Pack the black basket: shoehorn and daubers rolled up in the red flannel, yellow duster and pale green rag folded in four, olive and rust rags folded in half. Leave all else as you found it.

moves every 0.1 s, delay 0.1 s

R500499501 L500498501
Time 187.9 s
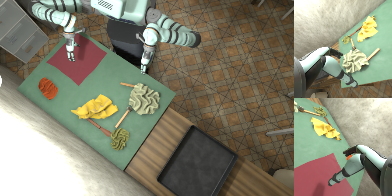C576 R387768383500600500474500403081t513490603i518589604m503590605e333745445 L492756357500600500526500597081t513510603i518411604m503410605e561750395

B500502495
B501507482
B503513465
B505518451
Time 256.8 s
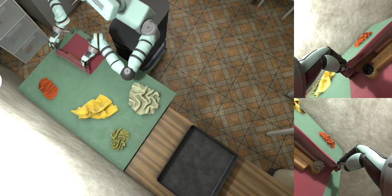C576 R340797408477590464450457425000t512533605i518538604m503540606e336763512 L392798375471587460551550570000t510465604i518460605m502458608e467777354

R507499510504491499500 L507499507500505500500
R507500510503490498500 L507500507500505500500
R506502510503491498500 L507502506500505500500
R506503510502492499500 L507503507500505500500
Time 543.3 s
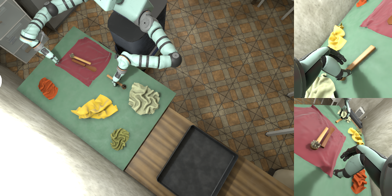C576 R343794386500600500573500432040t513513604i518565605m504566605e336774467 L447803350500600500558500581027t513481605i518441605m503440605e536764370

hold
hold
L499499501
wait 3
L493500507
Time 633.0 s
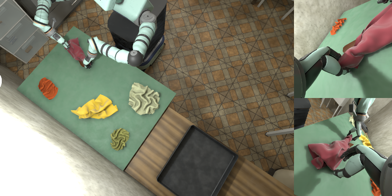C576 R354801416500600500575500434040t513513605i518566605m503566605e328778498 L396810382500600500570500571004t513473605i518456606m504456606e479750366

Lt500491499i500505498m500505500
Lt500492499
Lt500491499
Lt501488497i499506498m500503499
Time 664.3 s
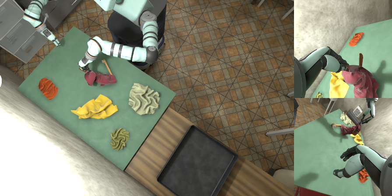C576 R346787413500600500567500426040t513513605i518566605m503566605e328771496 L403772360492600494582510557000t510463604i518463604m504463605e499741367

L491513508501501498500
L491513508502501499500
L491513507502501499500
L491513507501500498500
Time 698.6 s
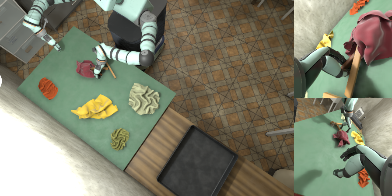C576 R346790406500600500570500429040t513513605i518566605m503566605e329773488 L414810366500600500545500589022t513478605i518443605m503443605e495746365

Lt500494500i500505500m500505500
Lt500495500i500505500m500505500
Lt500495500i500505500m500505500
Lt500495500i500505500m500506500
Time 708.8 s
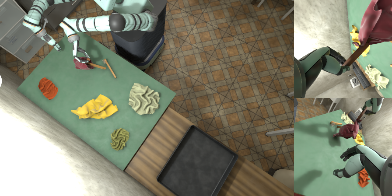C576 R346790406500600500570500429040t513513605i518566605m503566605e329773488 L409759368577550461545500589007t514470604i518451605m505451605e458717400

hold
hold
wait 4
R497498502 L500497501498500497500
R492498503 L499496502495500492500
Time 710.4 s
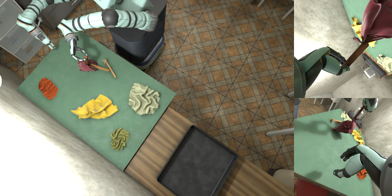C576 R335790408500600500570500429040t513513605i518566605m503566605e329773489 L406755370588516455545500589007t514470604i518451605m505451605e448720410

R495498502
L501498501499500498500
hold
hold
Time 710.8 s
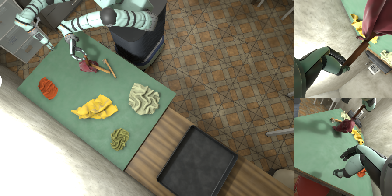C576 R334790408500600500570500429040t513513605i518566605m503566605e329772490 L406755370589510455545500589007t513470604i518451605m505451605e446720411

hold
hold
hold
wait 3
L502509501
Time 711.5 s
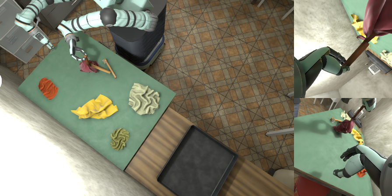C576 R334790408500600500570500429040t513513605i518566605m503566605e329772490 L406755370589510455545500589007t513470604i518451605m505451605e446720411

L502518501
L501512500
L502499500
L502474501
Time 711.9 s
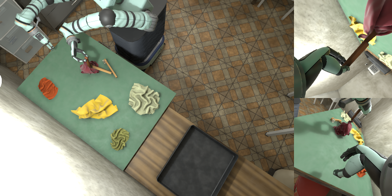C576 R334790408500600500570500429040t513513605i518566605m503566605e329772490 L406760370589510455545500589007t513470604i518451605m505451605e445722411

L502455501
R502498501 L503466501500500501500e506495497
L502491501i499521490e499503494
L501523499e491513493
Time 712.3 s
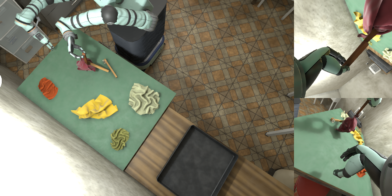C576 R334790409500600500570500429040t513513605i518566605m503566605e329772490 L406748371589511455545500589007t513470604i518451605m505451605e448718412

L501542500e486519494
L501531500
L502504501
L503474502
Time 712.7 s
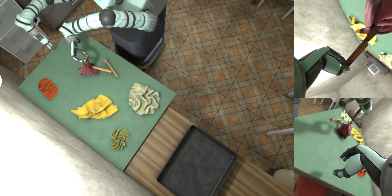C576 R334790408500600500570500429040t513513605i518566605m503566605e329773490 L405760370589510455545500589007t513470604i517450605m505451605e445722411

L502455501
L502466501
L502490500
L501512499e494510493
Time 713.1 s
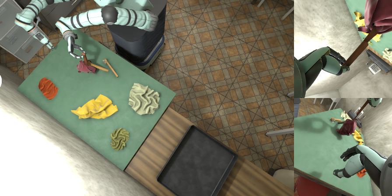C576 R334790409500600500570500429040t513513605i518566605m503566605e329773490 L406748371589511455545501589007t513470604i517450605m505451605e448718412

L501524500e491513492
L502517501
hold
L502499501
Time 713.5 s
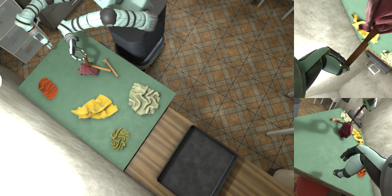C576 R334790408500600500570500429040t513513605i518566605m503566605e329772490 L406755370589510455545500589007t513470604i517450605m505451605e446720411

hold
hold
hold
hold
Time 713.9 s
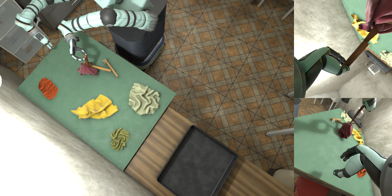C576 R334790408500600500570500429040t513513605i518566605m503566605e329772490 L406755370589510455545500589007t513470604i517450605m505451605e446720411

L503490501
L505482500501500501500
L506479500501500502500
L505478500
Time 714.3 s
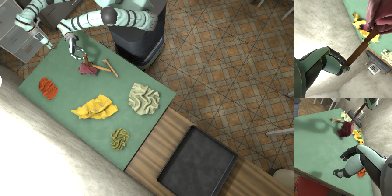C576 R334790408500600500570500429040t513513605i518566605m503566605e329772490 L407750370589512455545500589007t513470604i517450605m505451605e449717411

L505479500500500501500
L505482500501500501500
L503489500
L502495501
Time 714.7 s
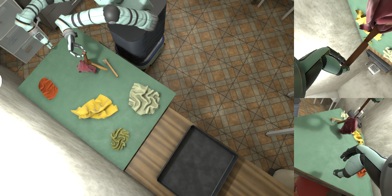C576 R334790408500600500570500429040t513513605i518566605m503566605e329772490 L408743370588514455545500589007t513470604i517450605m505451605e452715412

hold
hold
L502499500
hold
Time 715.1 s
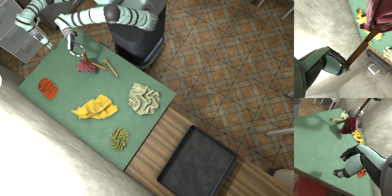C576 R334790408500600500570500429040t513513605i518566605m503566605e329772490 L408742370588513455545500589007t513470604i517450605m505451605e452715412

hold
hold
hold
L502508501
L502517501e493510493
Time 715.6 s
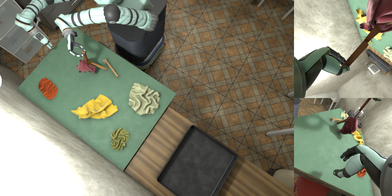C576 R334790408500600500570500429040t513513605i518566605m503566605e329772490 L408743370588514455545500589007t513470604i517450605m505451605e451715412

L501519500
L501515500500500501500
L502508501
L502497501
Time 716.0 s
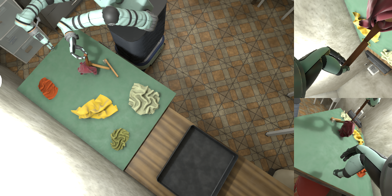C576 R334790408500600500570500429040t513513605i518566605m503566605e329772490 L408751370588514455545500589007t513470604i517450605m505451605e450717411

L502472501
L502452500
L502464501
L502491501
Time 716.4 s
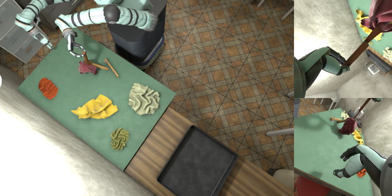C576 R334790409500600500570500429040t513513605i518566605m503566605e329772490 L408739370588514455545500589007t513470604i517450605m505451605e452714412

L501524500
L501545500
L502533500
L502505501
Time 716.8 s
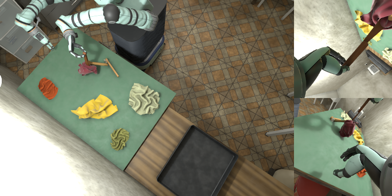C576 R334790408500600500570500429040t513513605i518566605m503566605e329772490 L408750370588513455545500589007t513470604i517450605m505451605e449716412

L502472502
L502452501
L503465501
L502488500
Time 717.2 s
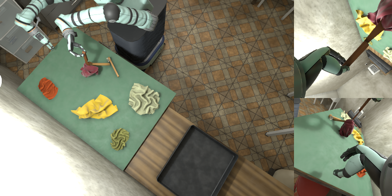C576 R334790409500600500570500429040t513513605i518566605m503566605e329772490 L408738370588514455545500589007t513470604i517450605m505451605e452713414

L501507499
L501516500
L502511501
hold
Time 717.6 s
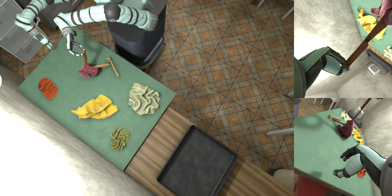C576 R334790408500600500570500429040t513513605i518566605m503566605e329772490 L408742370588514455545500589007t513470604i517450605m505451605e451714414

hold
hold
hold
hold
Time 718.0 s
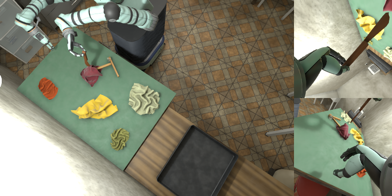C576 R334790408500600500570500429040t513513605i518566605m503566605e329772490 L408742370588514455545500589007t513470604i517450605m505451605e451714414

hold
hold
L503499499500500501500e499505492
L508502493503499505500e505503484
L514504486507498510500
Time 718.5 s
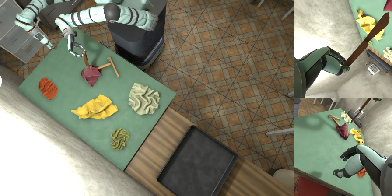C576 R334790408500600500570500429040t513513605i518566605m503566605e329772490 L410744368588520457544500590007t513470604i517450605m505451605e453714411

L518505482508498513500
L520506481509498514500
L519506481509498514500
L519507482509498514500
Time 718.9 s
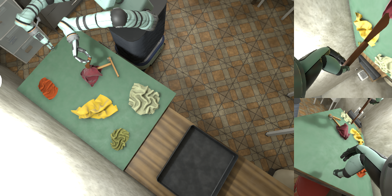C576 R334790408500600500570500429040t513513605i518566605m503566605e329772490 L417747361583541462542497591007t513470604i517450605m505451605e463712401

L519508482509497514500
L519509481509497513500
L520513480511498512500e525514470
L522517478512497511500e527518468
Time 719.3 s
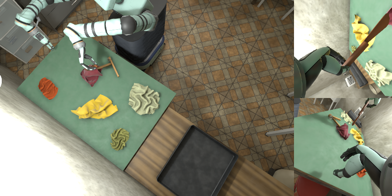C576 R334790409500600500570500429040t513513605i518566605m503566605e329772490 L424753352574561473540492591007t513470604i517450605m505451605e476714390

L523520478513497510500
L523520479513497509500
L523521480513497509500
L522521479512497510500
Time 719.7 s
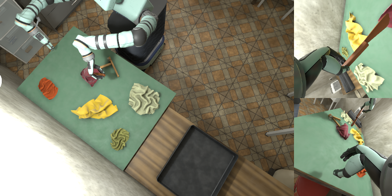C576 R334790408500600500570500429040t513513605i518566605m503566605e329772490 L433763343565575490538479590007t513470604i517450605m505451605e488721379

L522522478512497510500
L522521479512497510500
L522521480512498510500
L522522480512498509500
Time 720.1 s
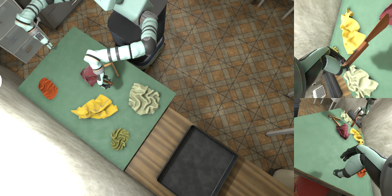C576 R334790408500600500570500429040t513513605i518566605m503566605e329772490 L442774334553584507538468587007t513470604i517450605m505451605e500730372

L520525481512498508500
L517528484512498507500
L514529487512499506500
L511530489511500504500
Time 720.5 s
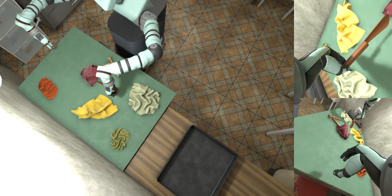C576 R334790408500600500570500429040t513513605i518566605m503566605e329772490 L449787327544586525540456581007t513470604i517450605m505451605e507739368

L509528491509500503500
L508525493508500503500
L508521494507500503500
L506517495505500502500
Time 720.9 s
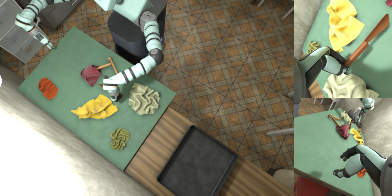C576 R334790408500600500570500429040t513513605i518566605m503566605e329772490 L453799323540584536542448574007t513470604i517450605m505451605e508746365

L504509498503500501500
hold
hold
hold
L500498501
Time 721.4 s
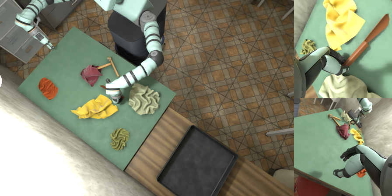C576 R334790408500600500570500429040t513513605i518566605m503566605e329772490 L454801323540583539543446573007t513470604i517450605m505451605e508748365

hold
L499498501t502469483i499522489m499513493
hold
Li499521490m499512494
Li497518491m500511494
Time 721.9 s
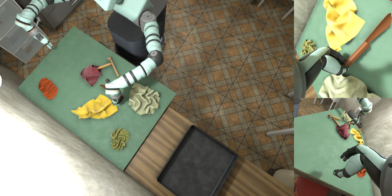C576 R334790408500600500570500429040t513513605i518566605m503566605e329772490 L453801323540583539543446573007t513470604i519451605m503451605e508748365

hold
L501499501500500501500i497518492m502509496
L501502501502500503500i494511495
L501506501503500505500t507469483m502513494
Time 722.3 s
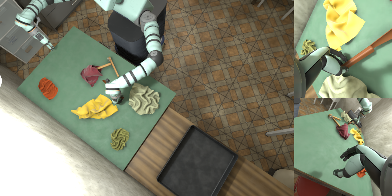C576 R334790408500600500570500429040t513513605i518566605m503566605e329772490 L453802323539584539543446572007t508469604i521452605m502448606e508748365

L502509500504500506500t509470485i497517492m501515493
L502509500504500506500t509472486i497520491m501516492
L501507501504500506500
L501505501503500505500t508471485i496519491m502514493
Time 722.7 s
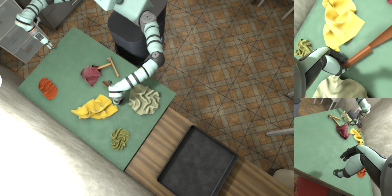C576 R334790408500600500570500429040t513513605i518566605m503566605e329772490 L453806322532584544548446569007t510469604i521451605m501448606e511751364

L501502501i495517492m502512494
Lt508469484i494515493
Li493513494m502513494
Lt508469484i494515493
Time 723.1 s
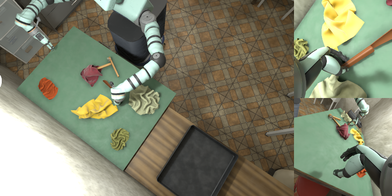C576 R334790408500600500570500429040t513513605i518566605m503566605e329772490 L453807323529584546550446568007t510470604i520451605m502449605e511752364

Lt506476489i498515494m502509496
Lt501492497i500506498m501503499
Lt499501500i501501500m500499500
Lt499502500i501500500m499498500
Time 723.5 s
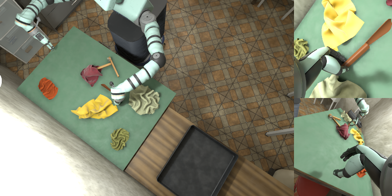C576 R334790408500600500570500429040t513513605i518566605m503566605e329772490 L453807323529584546549446568008t511470604i519449606m502449606e511752364

Lt499502500i501499500m499498500
Lt500502500i501498500m500497500
Lt500506500i500495500m500495500
Lt501511500i499490499m501490500
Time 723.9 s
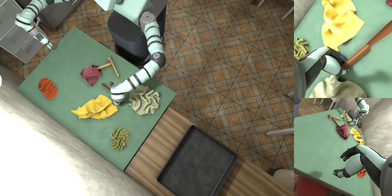C576 R334790408500600500570500429040t513513605i518566605m503566605e329772490 L453807323529584546549446568014t511473604i521447606m502446606e511752364

Lt502513500i498488499m501488499
Lm501492499
Lm501496500
Li499498500
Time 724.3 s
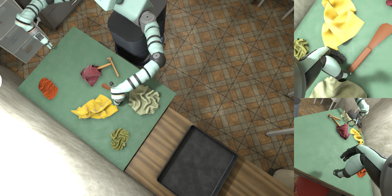C576 R334790408500600500570500429040t513513605i518566605m503566605e329772490 L453807323529584546549446568037t512485604i519436605m503435605e511752364

hold
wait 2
L500498501499500501500m501498500
L500497500498500502500
L499496499497500503500
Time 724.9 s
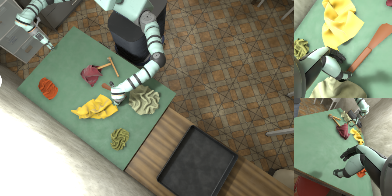C576 R334790408500600500570500429040t513513605i518566605m503566605e329772490 L453807322528585545550447569040t512487604i518434605m504434605e512752364

L499495499496500503500m500501500
L499495499495500503500
L499495499495500503500
L500495499496499503500
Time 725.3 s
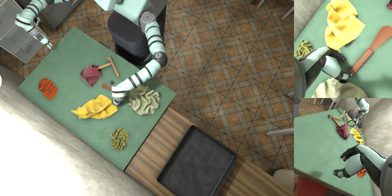C576 R334790408500600500570500429040t513513605i518566605m503566605e329772490 L452806321524589539552454572040t512487604i518434605m504434605e515751365

L500496500497499503500
L500497500
hold
hold
